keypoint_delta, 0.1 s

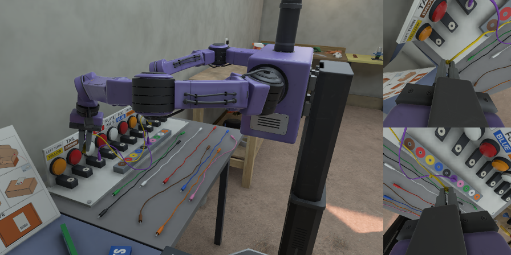R -152 455 1135, -19 98 6, -43 -14 89, 9. L -336 454 863, -18 98 3, 97 17 17, 10. Base. Camera 634, 2 40 92, 100 -4 0

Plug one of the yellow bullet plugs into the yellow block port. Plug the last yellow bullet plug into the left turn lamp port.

R488508474456487486467491471 L461512485486493543506497541 B500500500
